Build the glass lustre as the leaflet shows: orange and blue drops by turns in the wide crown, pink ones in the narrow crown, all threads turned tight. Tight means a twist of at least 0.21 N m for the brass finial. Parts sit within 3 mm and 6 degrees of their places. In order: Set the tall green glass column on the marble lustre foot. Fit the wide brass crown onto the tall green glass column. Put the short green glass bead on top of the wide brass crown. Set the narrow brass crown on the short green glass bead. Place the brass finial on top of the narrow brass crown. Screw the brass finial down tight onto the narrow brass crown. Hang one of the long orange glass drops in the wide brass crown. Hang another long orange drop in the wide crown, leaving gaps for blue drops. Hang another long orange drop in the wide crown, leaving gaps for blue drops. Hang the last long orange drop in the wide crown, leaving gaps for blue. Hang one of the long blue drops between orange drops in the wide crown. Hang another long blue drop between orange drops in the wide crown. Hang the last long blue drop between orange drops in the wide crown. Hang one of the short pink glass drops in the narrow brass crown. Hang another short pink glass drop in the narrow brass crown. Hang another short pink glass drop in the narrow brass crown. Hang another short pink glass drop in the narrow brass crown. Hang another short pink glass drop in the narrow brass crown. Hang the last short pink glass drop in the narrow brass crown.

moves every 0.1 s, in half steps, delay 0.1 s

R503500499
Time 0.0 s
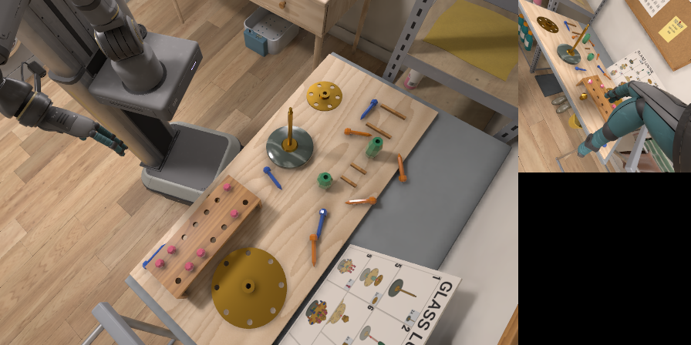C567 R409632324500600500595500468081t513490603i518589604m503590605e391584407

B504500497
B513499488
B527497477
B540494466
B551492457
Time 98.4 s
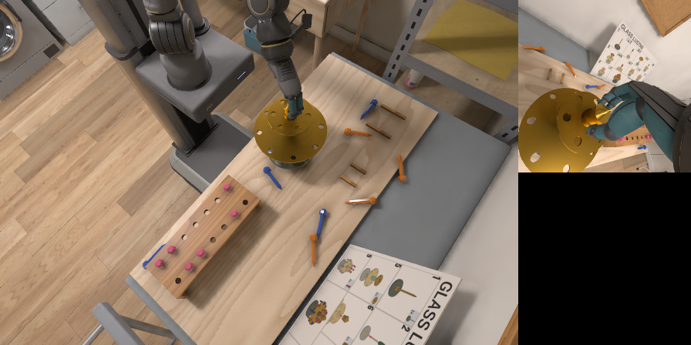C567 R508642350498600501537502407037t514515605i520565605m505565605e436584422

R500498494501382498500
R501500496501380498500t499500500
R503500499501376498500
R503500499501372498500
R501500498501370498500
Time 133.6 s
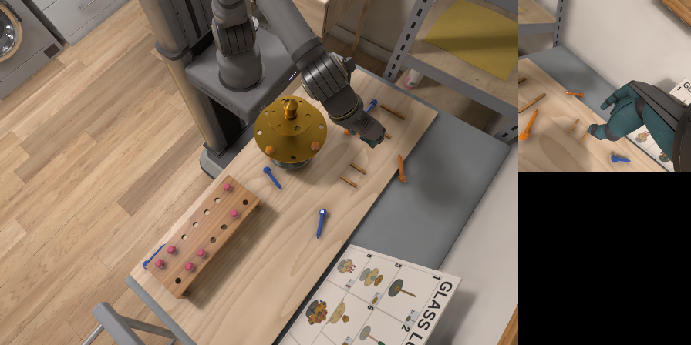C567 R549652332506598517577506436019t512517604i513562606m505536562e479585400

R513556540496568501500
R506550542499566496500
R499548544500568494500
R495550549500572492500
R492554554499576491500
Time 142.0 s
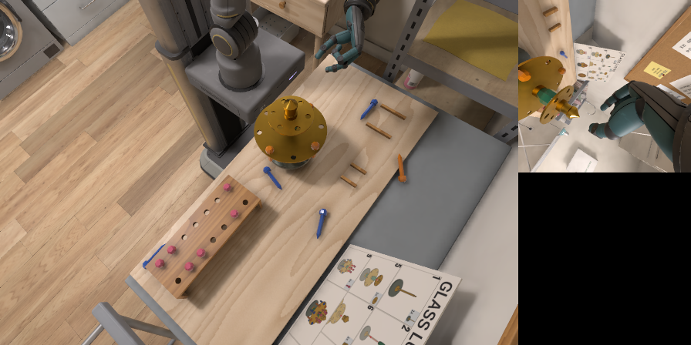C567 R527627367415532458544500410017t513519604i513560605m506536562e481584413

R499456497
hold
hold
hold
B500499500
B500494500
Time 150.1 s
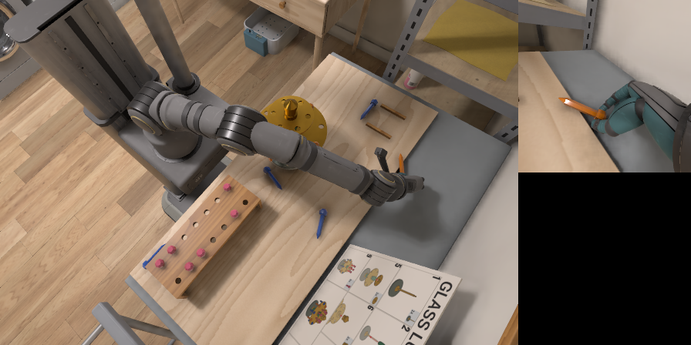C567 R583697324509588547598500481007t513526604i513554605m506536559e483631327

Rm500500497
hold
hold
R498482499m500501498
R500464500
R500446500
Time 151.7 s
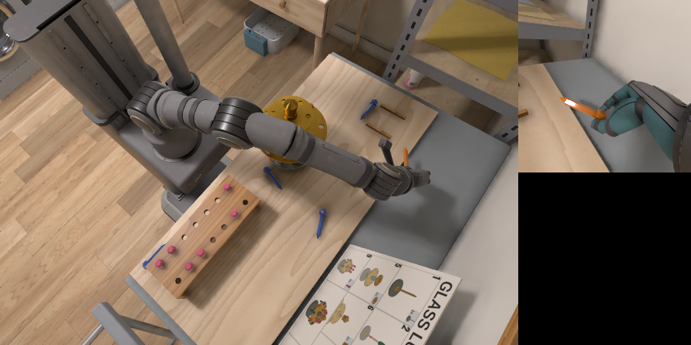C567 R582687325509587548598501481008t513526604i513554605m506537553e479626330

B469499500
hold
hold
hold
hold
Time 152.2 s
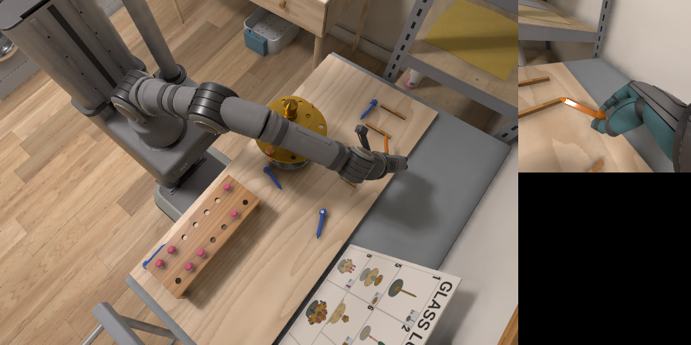C567 R572686332509588547598500481008t513526604i513554605m506537553e470626337

hold
hold
hold
R491486503t500510497m500501499
R481468507
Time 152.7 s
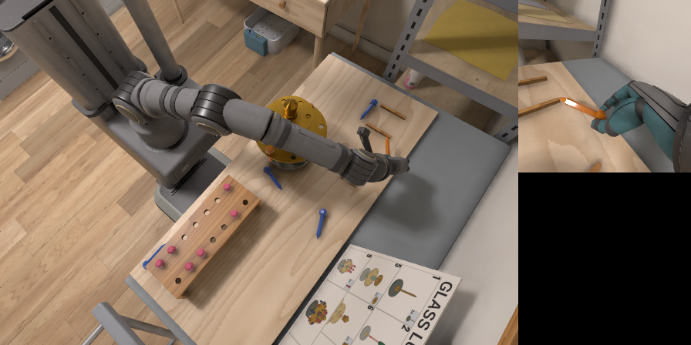C567 R572687332509588547598500481008t513526604i513554605m506537553e470626337

R471438514494500500500
R462410520487500502500
R453382529469500505500
R443366537453500508500
R433360546440500513500
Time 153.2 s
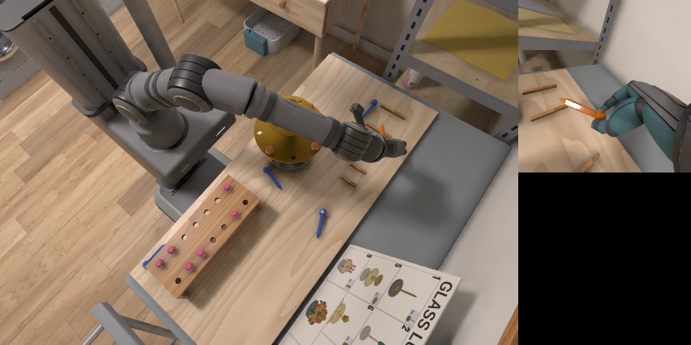C567 R565670336508593537598499481008t512526604i513554605m506538552e463611341

R426362550431500512500
R420374555427498511500
R413386559428498509500
R404404564429498507500
R399416569427496506500
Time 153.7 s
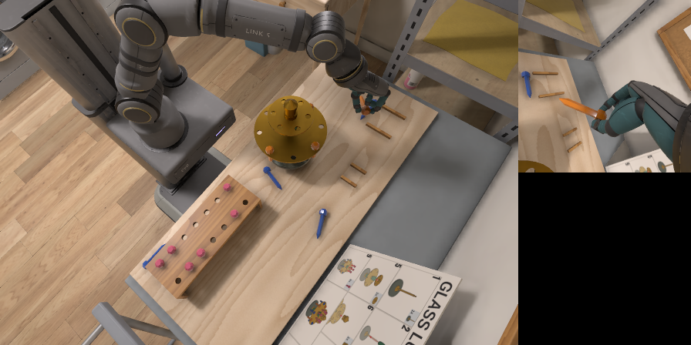C567 R547642347500599485598497482008t512526604i513554605m506538552e445591363

R389430574424496503500
R382442576420494500500
R369462577417494497500
R363484570416496495500
R362520551418498493500
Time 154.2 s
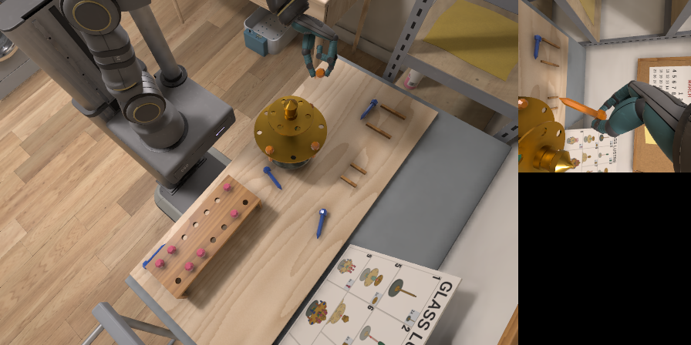C567 R521629362501574432599490490008t512526604i513554605m506538552e423584367

R370554528425500491500
R390584503440502492500
R414598488454502492500
R443590482472502495500
R467570485
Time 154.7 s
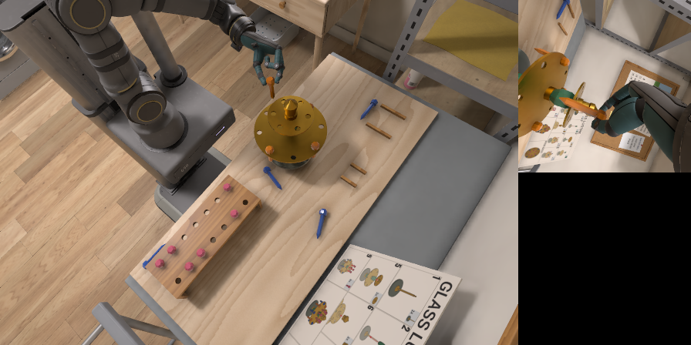C567 R496642365505533406598480498008t512526604i513554605m506538552e417583366

R485540489
R494518494500502500500
hold
hold
hold
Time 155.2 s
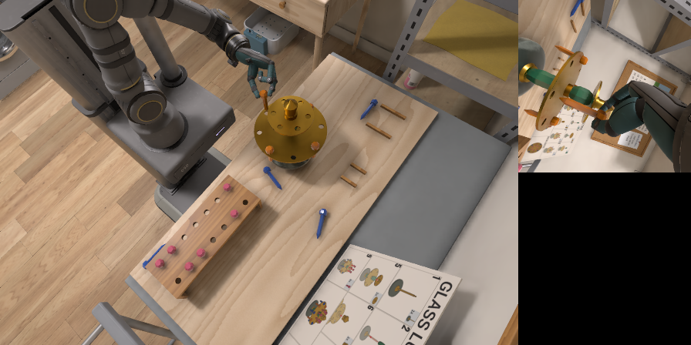C567 R492649364504530405598479498008t512526604i513554605m506538552e422584370

hold
hold
R503500497
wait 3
R501506496503500505500
R501514496506500508500
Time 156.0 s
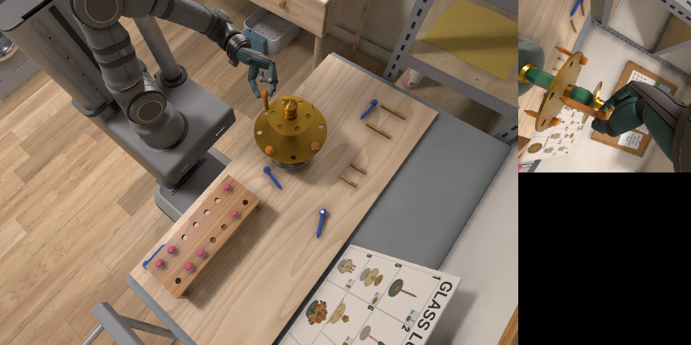C567 R493649364504530405598479498008t512526604i513554605m506538552e422584370

R501522496506500508500
R501528498
R501534498
R501540498
R499550497
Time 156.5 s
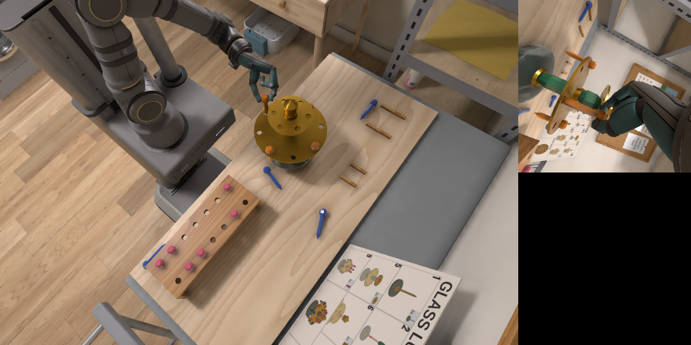C567 R493654363503533405599484497008t512526604i513554605m506538552e424584372

R499556497
R499552497
R501538498
R501522498
hold
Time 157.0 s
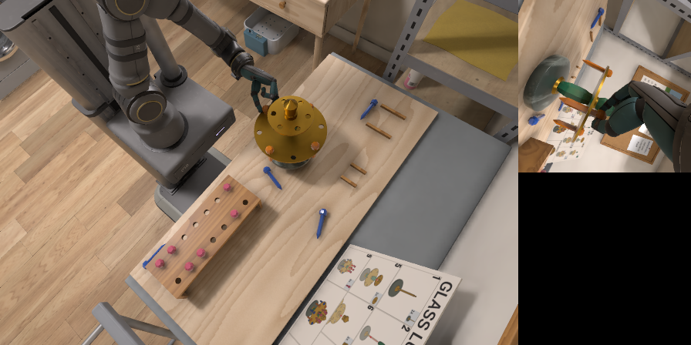C567 R493665363503532405599483497008t512526604i513554605m506538552e432587378

hold
hold
R499498496500498500500t500508498i501492498
Rt500503499i501497499
R501498498t500499500i500501500
R500496500500502500500t500499500i500501500
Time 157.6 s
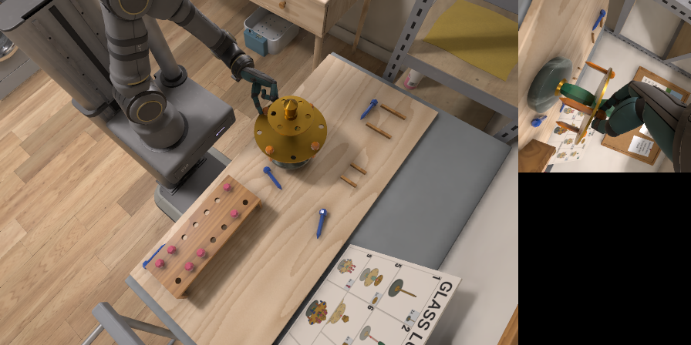C567 R493667363504532405599484498009t512525604i513555605m506538552e433587378

R500484508t500498500i500502500
R500470519t500500499i500499500
R508448528t500500499i500500499
R521430527504500501500t500499500i500499500m500499502
R548410513514504502500m500499506
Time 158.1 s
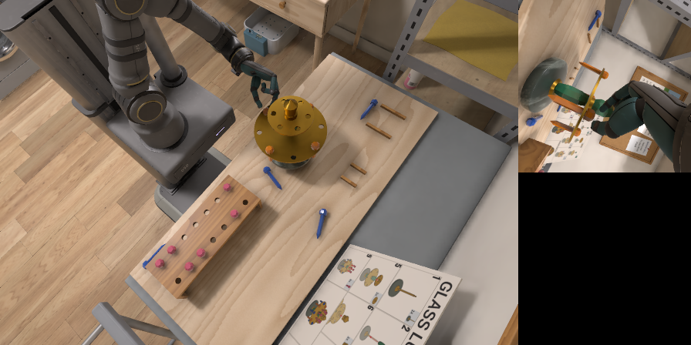C567 R493662367503532405599484497011t512524604i513556605m506538552e431586377

R578396493529508507500i500500501m500498506
R601388465550512509500i500501500m499499506
R611390440568514509500m499500504
R612404411582514505500t501500500
R608424389588514500500m500500502
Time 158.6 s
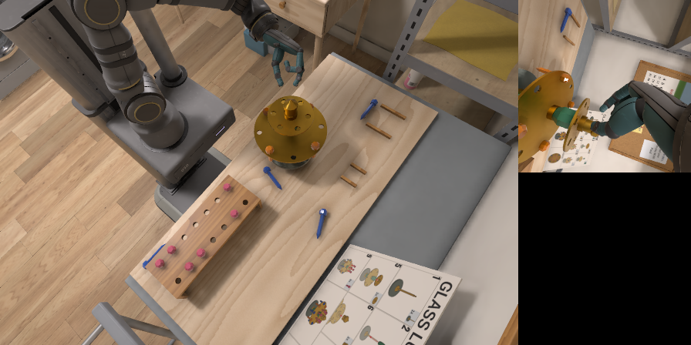C567 R510641365494557418599491487011t512522604i513557605m505536560e423584369

R596452373587512496500
R579478368581510494500m500500501
R556504375574502492500
R536522385566494491500
R515540400561484492500
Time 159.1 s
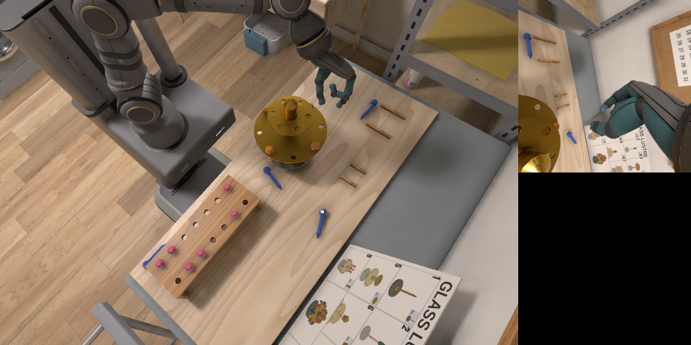C567 R529632340489594469597504476012t513522604i513557605m505536562e430585364

R499554410559476493500
R481572421561468494500
R466586429566460496500
R448600440575452500500e567550412
R436610449582444505500
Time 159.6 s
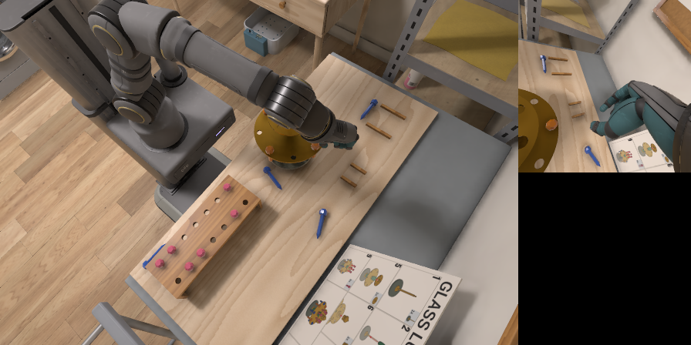C567 R528645322494599515600507498012t513522604i513557605m505536562e439589354

R428614463579440510500
R422618476572438512500
R415618490555444513500
R414616500538452512500
R427594511519468506500
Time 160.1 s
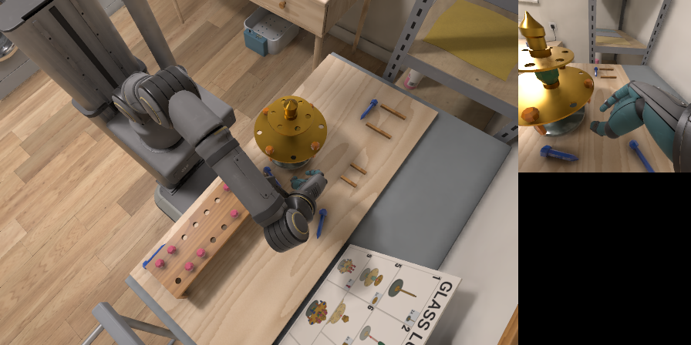C567 R512670316470576558590502544012t513522604i513557605m505536562e454609330

R448568517508482502500
R471536514
hold
hold
hold
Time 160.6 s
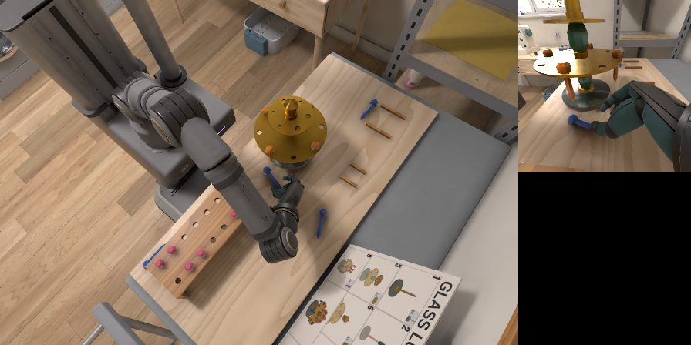C567 R501684318459570559582500557012t513522604i513557605m505536562e456615326

hold
R491514514
R482530526502500501500
R474542538
R474542538e505490512
R478534531
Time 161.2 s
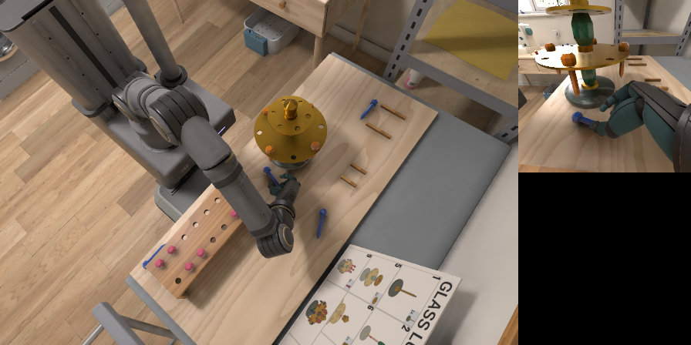C567 R498689322459569559582500557012t513522604i513557605m505536562e456614327

R485526521
R493514510
hold
hold
Rt500502500i500498500
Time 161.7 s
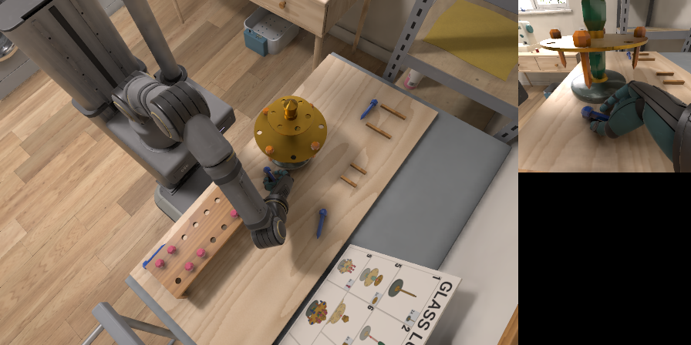C567 R495694327459569559582500557012t513522604i513557605m505536562e457613328

Rt500504500i500496500
hold
Rt500503500i500496500
Rt500503500i500496500
Rt500503500i501496500
Rt500503500i501496500
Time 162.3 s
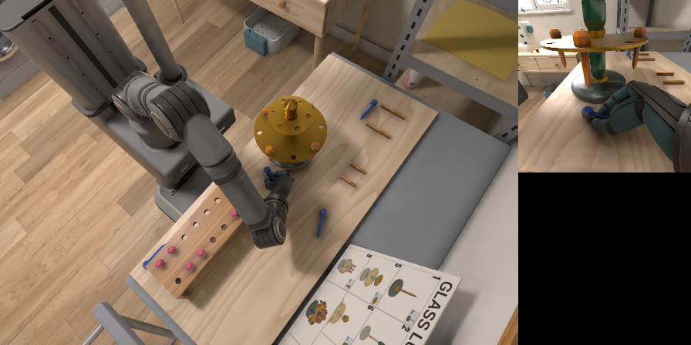C567 R495694327459569559582500557004t513527604i513552605m505536562e457613328

Rt500503500i501496500
Rt500501499i500498499
Rt500505498i500495498m500500499
Rt501509497i501491497m500500497
Rt501510497i501491497
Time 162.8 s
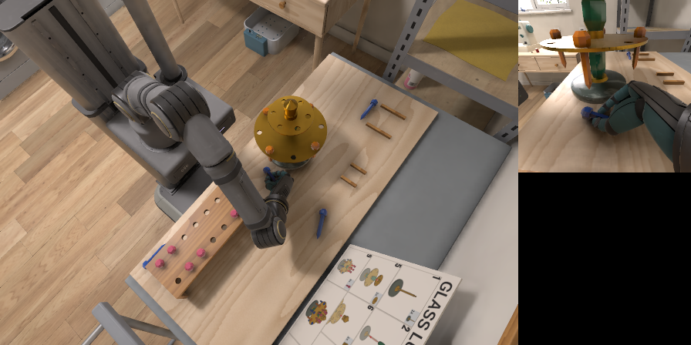C567 R495694327459569559582500557002t513529604i513549605m505536562e457613328

Rm500500497
Rt501510497i502491497m500500497
R497500501
Rm500500497
Rt501507498i501492497
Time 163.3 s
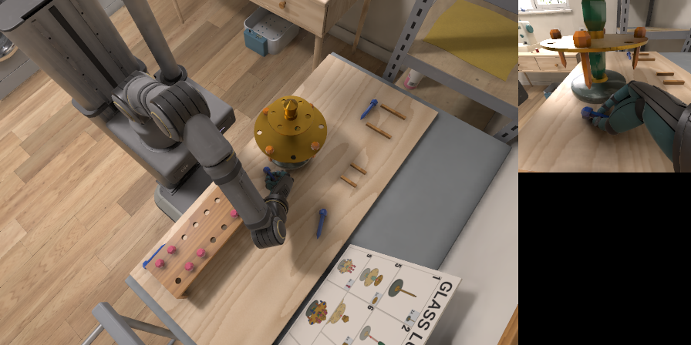C567 R495694327459569559582500557000t513530604i514549605m505537557e457613328

R500500500t500504499i500496499m500500498
Rt500503499i500497499m500501498
Rm500501500
Rm500500501
hold
hold
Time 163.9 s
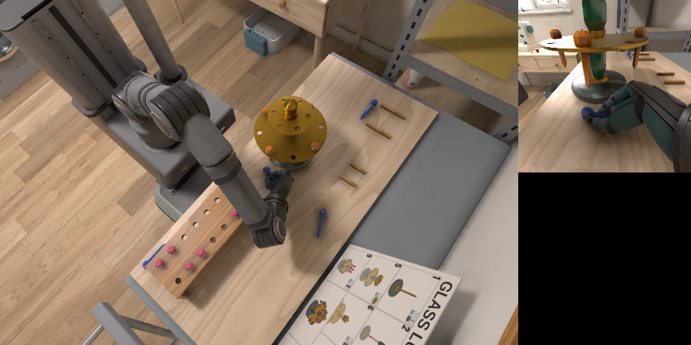C567 R495694327459569559582500557002t513529604i514549605m505537556e457613328

R497500501t500504499i500496499
hold
Rt500505499i500495498
Rt501505499
Rm500500499
Rt501506499i501494499
R497492495t501506498
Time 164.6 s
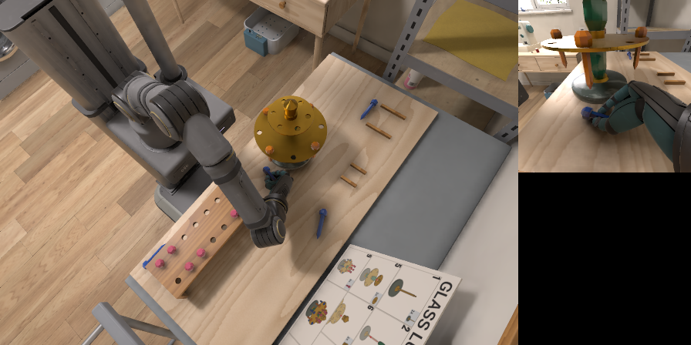C567 R495694327459569559582500557001t513529604i513549605m505537555e456613328

R493478489i501494498
R496464478500504500500t501506498i501493497m500501499
R511460466504508501500t500507498i501492497
R532464443507518504500m500501499
R552472416509532505500m500500499
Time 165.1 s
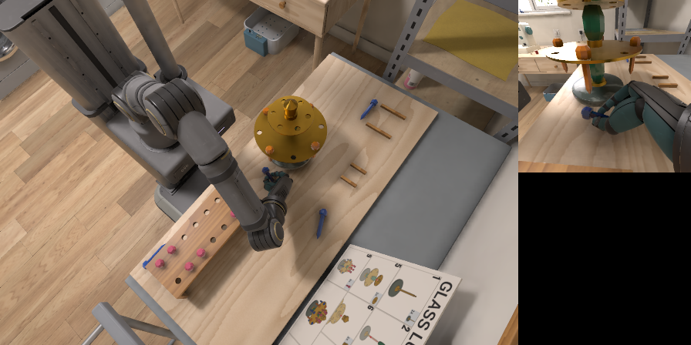C567 R495689324460569560583500555001t513530604i513549605m505538554e455611328

R561486398504538501500
R561506391494532498500t501508498i501491498
R551524411489520496500t501509497i501490497
R535536442t501510497i502489496
R520538471495502496500t501511497
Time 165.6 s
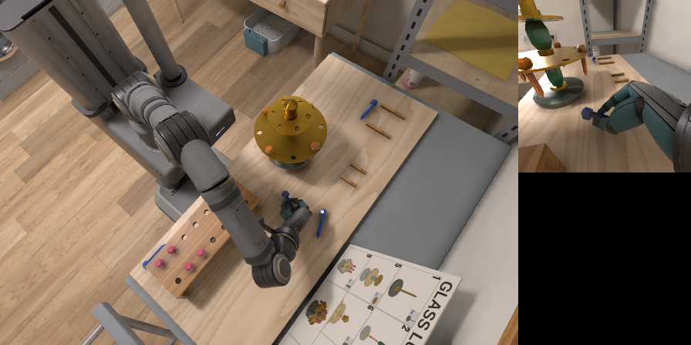C567 R507688304473569568593501536001t513530604i513549606m505538553e455625318

R508534488
R503524497t501505498i501495498
R500514500t500500499i499500500
R500504500t500499500i500501500
Rt500498500i500501500
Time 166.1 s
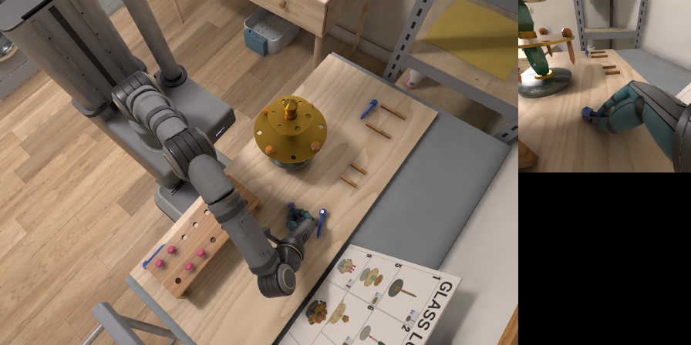C567 R510694300475570567594500535002t513529604i513549605m505538553e456632316

Rt500498500i500502500
Rt500497500i500502500
R499496504485500495500t500492500i500509499m500499503
R497492510459500485500t500490501i500510500m500498504e500406548
R494486519429502474500t500492500m500499506
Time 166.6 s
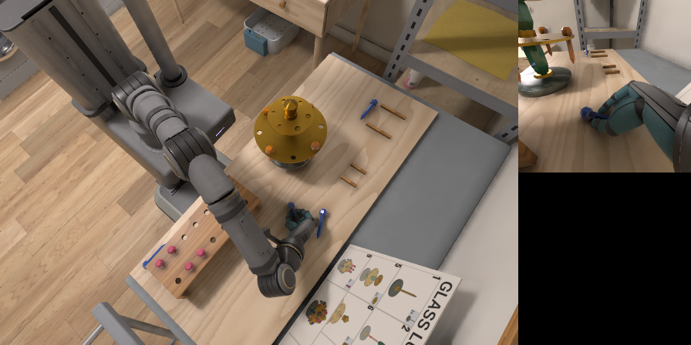C567 R510695300476572565594500535008t513525604i513553605m505537554e456631316

R490484526408502465500m500500505
R486486531397500462500m500501505
R485492533393500460500
R484496531400500465500
R484500524419500472500
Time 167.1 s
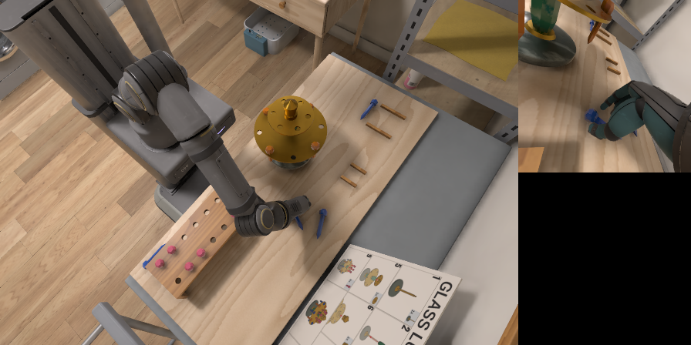C567 R510693304500600505594498535019t513517604i513561606m505537562e447599337

R484504516437500480500
R489504509459500489500
hold
hold
R501502498
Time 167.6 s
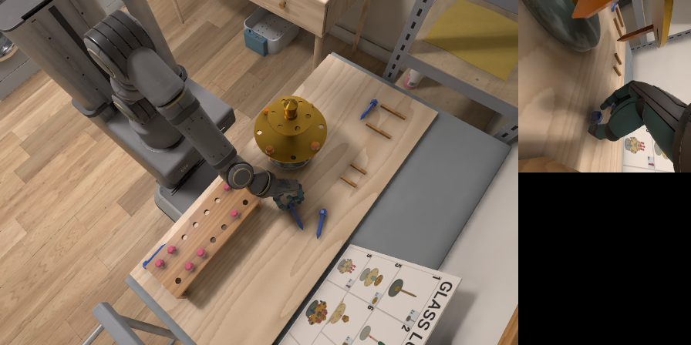C567 R508693306515591460594500535019t513517604i513561606m505537562e437590346

hold
hold
hold
hold
R499502497500494500500t500504501i500495500
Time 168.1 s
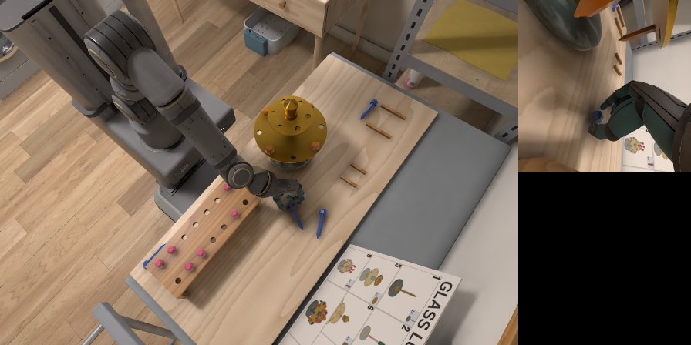C567 R508693306515591460594500535019t513517604i513561606m505537562e438590345

R495506496500488500500t500510501
R495506496t500507500i500494500
R497504497t500506500i500494500
Rt500504500i500494500
Rt500504499i500496499
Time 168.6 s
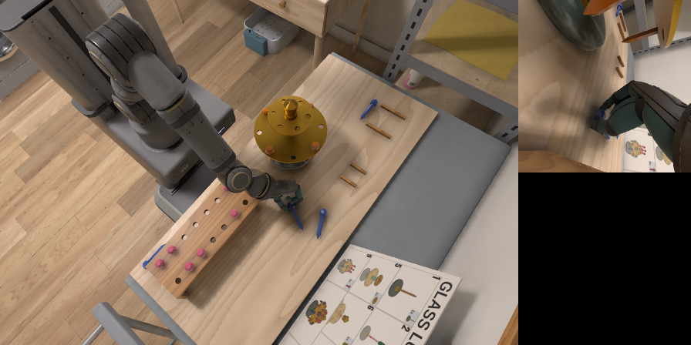C567 R507694306517591461592500540009t513524605i513555606m505537562e438591344

Rt501509497i501493497m500500498
Rt501510497i501492497m500500497
Ri501491497
R501496498t500510497i501490497m500500497
R501482498
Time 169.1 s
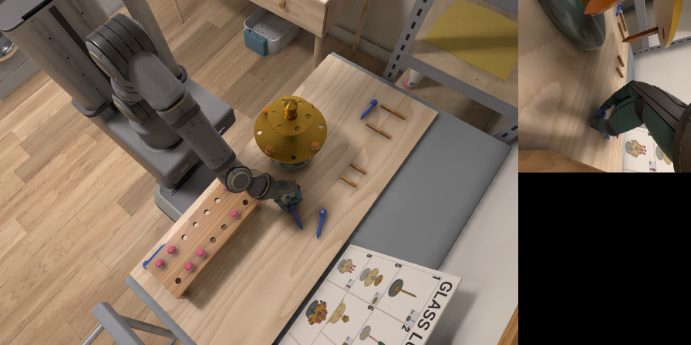C567 R507694306517591461592500540007t513526605i513554605m505537559e438591344

R502462501m500500497
R510434509504502499500
R519414519512504502500
R531400529529506507500m500500498
R537396535548508513500
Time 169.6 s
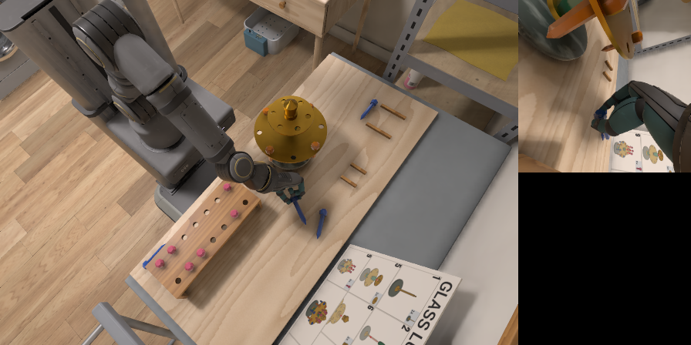C567 R509682308516592465592499538007t513526604i513554605m506537556e433588349

R545390543571508522500
R549384551587506529500m500500498
R551386558596500536500
R550392562599494537500
R551410572598488541500
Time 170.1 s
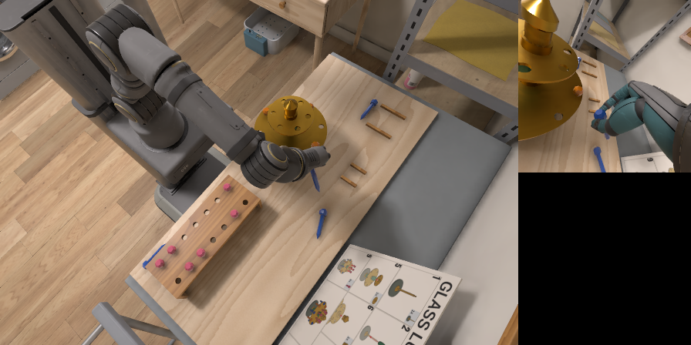C567 R520657321496598522594496534007t513526604i513554605m506537553e438590348

R550428583598484543500
R541464597587482542500
R531496602577484536500e565566480
R518520589553488525500
R508530568531494514500
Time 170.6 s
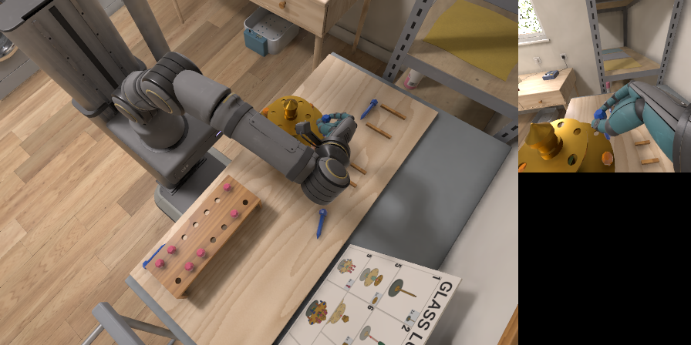C567 R528645343465558573590500543007t513526604i513554605m506537553e456605337

R501522538513498506500
R499510516
hold
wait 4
R499498497
hold
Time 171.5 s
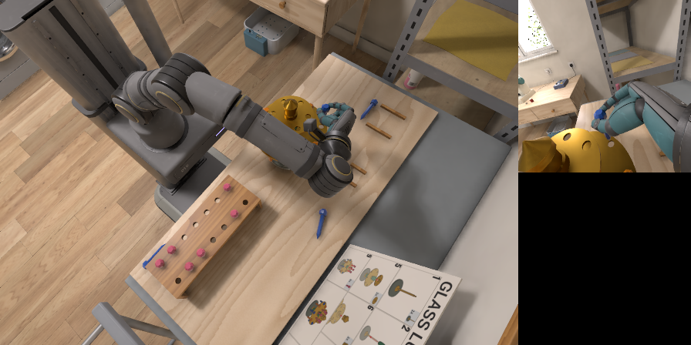C567 R528648350461550577589500545007t513526604i513554605m506537553e459607338

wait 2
R498510499
R498520499498500499500
R498528499
R498528499
R498536499
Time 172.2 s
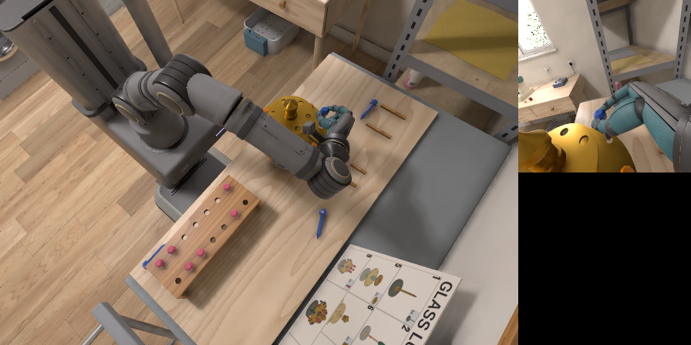C567 R528652350461551577589500545007t513526604i513554605m506537553e459608338

R498544499
R498554499
R500556500
R501550498
R501536498
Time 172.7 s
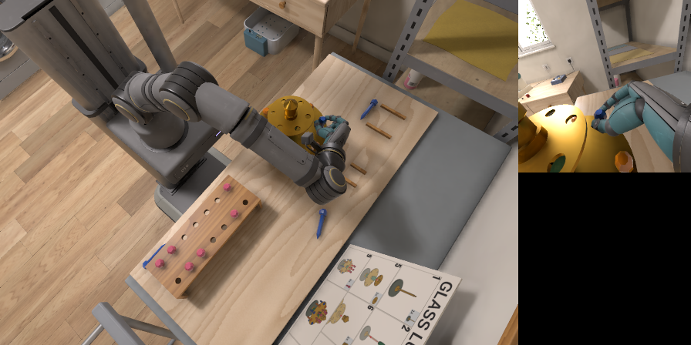C567 R528663350461550577589500545007t513526604i513554605m506537553e461611337

R499520497
hold
hold
hold
R500498500500498500500t500507498i501493498m500501500
Rt500503499i500498499m500501500
